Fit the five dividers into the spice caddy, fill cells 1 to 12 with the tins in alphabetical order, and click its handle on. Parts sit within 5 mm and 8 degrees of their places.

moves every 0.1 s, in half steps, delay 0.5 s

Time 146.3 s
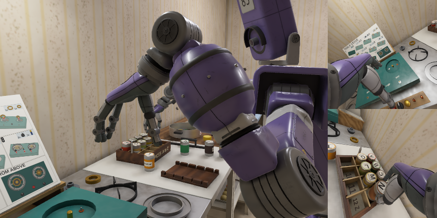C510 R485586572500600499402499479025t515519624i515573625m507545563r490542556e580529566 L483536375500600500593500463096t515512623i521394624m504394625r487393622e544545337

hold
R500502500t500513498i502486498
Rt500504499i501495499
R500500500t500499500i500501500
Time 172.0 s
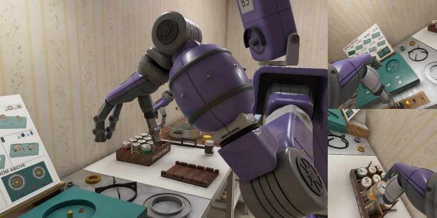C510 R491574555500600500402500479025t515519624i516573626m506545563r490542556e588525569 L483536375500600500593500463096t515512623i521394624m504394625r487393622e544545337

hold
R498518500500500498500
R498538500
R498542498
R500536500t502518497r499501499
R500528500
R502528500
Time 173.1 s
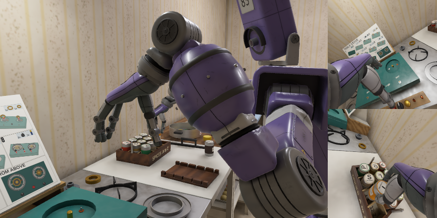C510 R491583555501600500402501479025t515519624i516573626m506545563r490543556e587529569 L483536375500600500593500463096t515512623i521394624m504394625r487393622e544545337

R500516500
Re498496500
hold
R500502500
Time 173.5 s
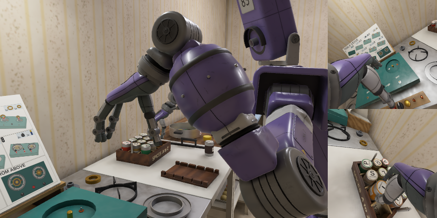C510 R491591555501600500402501479025t516519625i516573626m506545563r489543555e587532568 L483536375500600500593500463096t515512623i521394624m504394625r487393622e544545337

Rt501517496i501483496
hold
Rt501513498i501487498
Rt500504500i501496500
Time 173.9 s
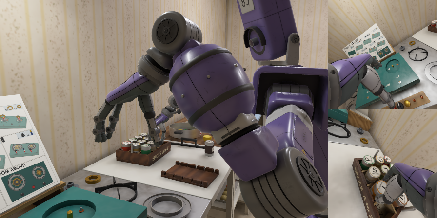C510 R491594555500600500402501479025t516519625i516573626m506545563r489543555e586532568 L483536375500600500593500463096t515512623i521394624m504394625r487393622e544545337

Rt500499500i501500500
Rt500499500i501501500
Rt500498500i500502500
Rt500498500i500502500
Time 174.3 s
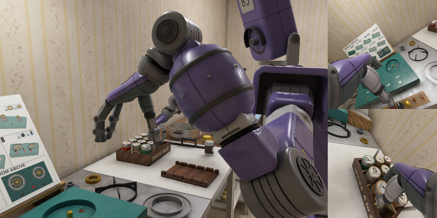C510 R491594555500600500402500479025t516519624i515573625m506545563r489543555e586532568 L483536375500600500593500463096t515512623i521394624m504394625r487393622e544545337

Rt500495500i500506500m500500502r500499502
Rt500494500i500507500m500499506r500499505
Rt500496500m500498507
Rm500499507r501499505
Rm500500506r501499505
R500496500
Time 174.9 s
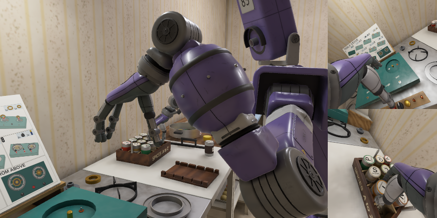C510 R491594555501600500402501479030t516515625i515576626m506545563r489543555e586532568 L483536375500600500593500463096t515512623i521394624m504394625r487393622e544545337

R502490500r500499504
R508472501m500500501
R522456500
R556460500
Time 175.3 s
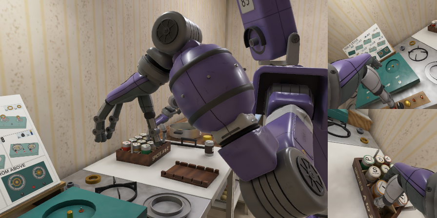C510 R491594555501600500402501479037t515511625i515583626m506543571r490542561e586532568 L483536375500600500593500463096t515512623i521394624m504394625r487393622e544545337

R588476499
R606484500
R606490498
R608496498
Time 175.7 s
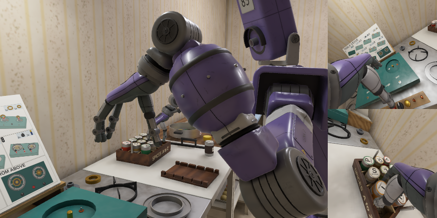C510 R492590555500600500402500479038t516511625i515583626m506543574r490541566e589530569 L483536375500600500593500463096t515512623i521394624m504394625r487393622e544545337

R610500498
R610502500498498500500
R610504500
R608508500
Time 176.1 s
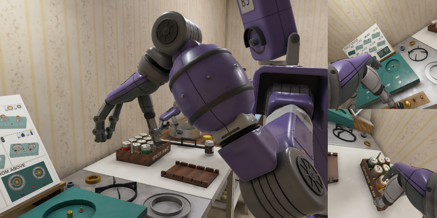C510 R511584555500600501402500479038t516511625i515583626m506543574r490541566e610528573 L483536375500600500593500463096t515512623i521394624m504394625r487393622e544545337

R598512500e597488465
R580524498e573496467
R556532498
R530524500
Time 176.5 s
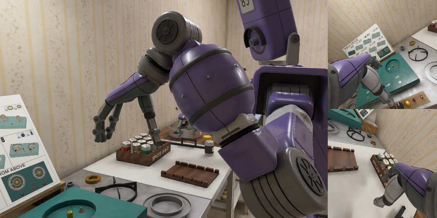C510 R535584554499600500402499479038t516511625i515583626m506543574r490541566e635525570 L483536375500600500593500463096t515512623i521394624m504394625r487393622e544545337

hold
hold
hold
hold
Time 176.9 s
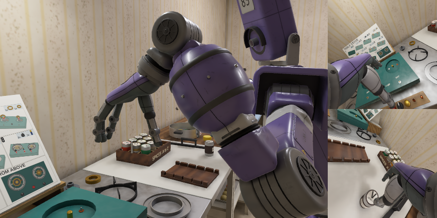C510 R555588554499600500402499478038t516511625i515583626m506543574r490541566e651523563 L483536375500600500593500463096t515512623i521394624m504394625r487393622e544545337

hold
hold
R500516500
R502530500
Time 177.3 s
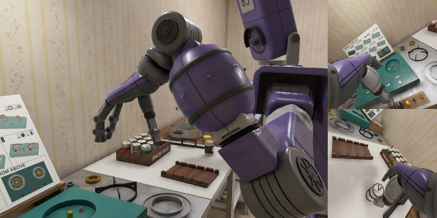C510 R557590554500600500402500478038t516511625i515583626m506543574r490540566e652523562 L483536375500600500593500463096t515512623i521394624m504394625r487393622e544545337

R502532500
R500526500
R500514498
hold
R500500500
hold
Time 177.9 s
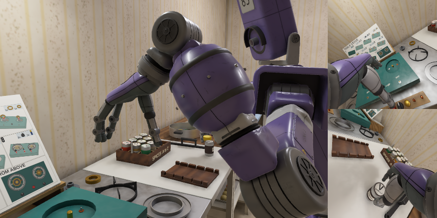C510 R557594554500600500402500478038t516511625i515583626m506543574r490540566e651523563 L483536375500600500593500463096t515512623i521394624m504394625r487393622e544545337

R500500500
hold
Rt500505500i500495500
Rt500511500i500490500
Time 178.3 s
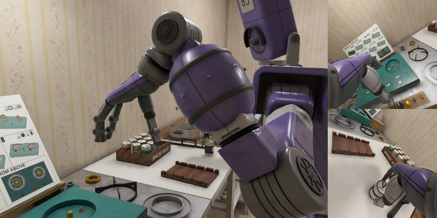C510 R557597554500600500402500478038t516511625i515583626m506543574r490540566e650524563 L483536375500600500593500463096t515512623i521394624m504394625r487393622e544545337

Rt500504500i500497500
Ri500499500
Rt499501499i500496499
Rt500509499i501488498m500500498r500500498
Rt500515498i501483497m500500497r500500497
Rt501517497i502483496m500500497
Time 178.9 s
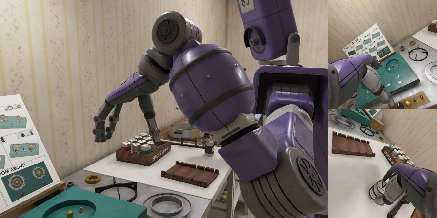C510 R557597554500600500402500478028t516517625i515577626m506543574r490540566e650524563 L483536375500600500593500463096t515512623i521394624m504394625r487393622e544545337

R494488502500506500500t501518496i502483496m500500497r500500497
R482470505500518500500m500500497r500500497
R469460508500528500500m500500497
R457462509500534500500m500500497r500500497
R449468510500536500500
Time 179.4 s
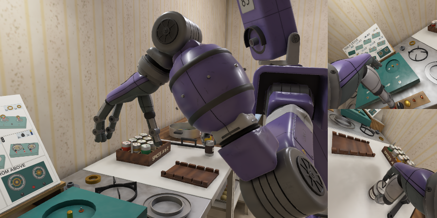C510 R557597554500600500402500478025t515518624i515573625m506543571r490541564e650524563 L483536375500600500593500463096t515512623i521394624m504394625r487393622e544545337

R445474510500538500500m500500497r500501497
R445476512500540500500
R445474512502540500500
R445476512502540500500m500501498r500501498
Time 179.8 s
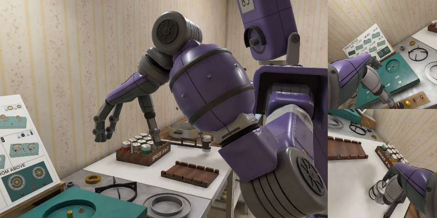C510 R551589555500600500400500497025t515519624i516573625m506543568r490541560e647524565 L483536375500600500593500463096t515512623i521394624m504394625r487393622e544545337

R445478510500538500500
R445480510500538502500
R445480512500538502500
R445480512500538500500e421496506
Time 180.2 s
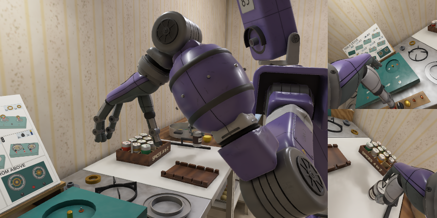C510 R539584558500600500404500526025t515519624i516573625m506543565r490542557e635525570 L483536375500600500593500463096t515512623i521394624m504394625r487393622e544545337

R445480510500538500500e420492502
R443480512502538500500e418494498
R443484512502538500500e420496494
R443484512500538500500
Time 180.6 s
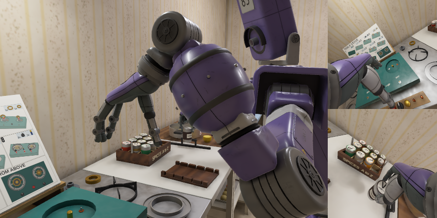C510 R527579561500600500416500553025t515519624i516573625m506544563r490542556e620526573 L483536375500600500593500463096t515512623i521394624m504394625r487393622e544545337

R443484512500538500500
R445488512500536500500
R445490512502536500500
R451498508502532500500
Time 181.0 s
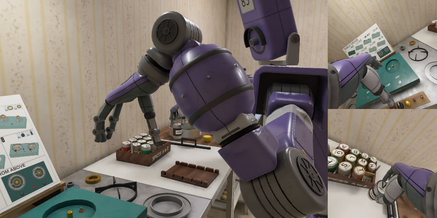C510 R515575563500600500434500575025t515519624i516573625m506544563r490542556e602525572 L483536375500600500593500463096t515512623i521394624m504394625r487393622e544545337

R463510505502524500500
R482514505500514500500
R494506502500506500500
hold
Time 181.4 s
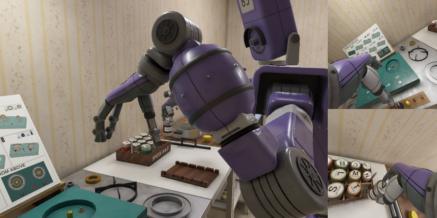C510 R502572566500600499458500591025t515519624i516573625m506544563r490542556e585524568 L483536375500600500593500463096t515512623i521394624m504394625r487393622e544545337

R500500500t502518497m500501499r500501500
hold
hold
hold
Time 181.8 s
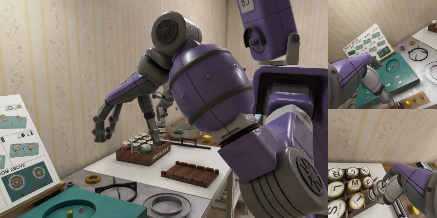C510 R497574567500600500470500595025t515519624i516573625m506544563r490542556e577525565 L483536375500600500593500463096t515512623i521394624m504394625r487393622e544545337

hold
R502518500e500500500
R502536500
R502540500
R502536500
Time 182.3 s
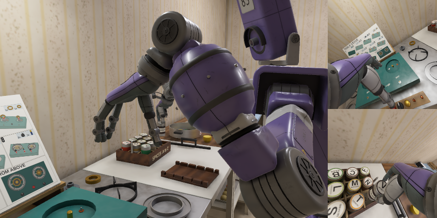C510 R497574567500600500470500595026t516519624i516573625m506545562r490543556e577525565 L483536375500600500593500463096t515512623i521394624m504394625r487393622e544545337

R500528500
R500526500
R500532500
R500538500
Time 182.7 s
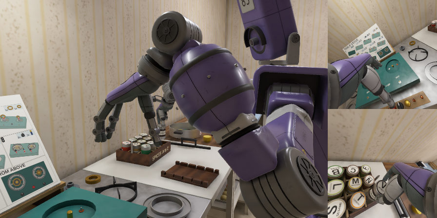C510 R497580567500600500470500595026t516519624i516573625m506545562r490543556e578527565 L483536375500600500593500463096t515512623i521394624m504394625r487393622e544545337

R500538500
R500534500
R500518500
R500506500
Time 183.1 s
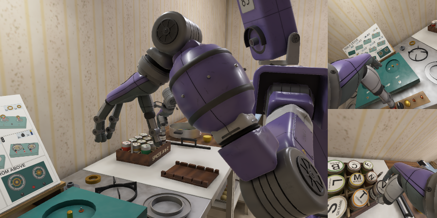C510 R497587567500600500470500595026t516519624i516573625m506545562r490543556e577530565 L483536375500600500593500463096t515512623i521394624m504394625r487393622e544545337

hold
hold
Rt501513498i501487498
Rt500505499i500496499
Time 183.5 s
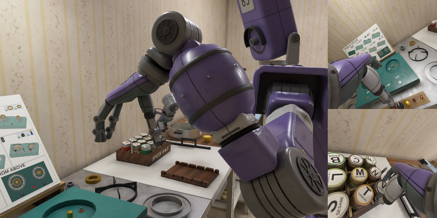C510 R497594567500600500470500595026t516519624i516573625m506545562r490543556e577533564 L483536375500600500593500463096t515512623i521394624m504394625r487393622e544545337

R500500500t500499500i500501500
Ri500501500
Rt500498500i500501500
Rt500498500i500502500
Rt500494500i500506500m500499502r500499502
Ri500507500m500498506r500499505
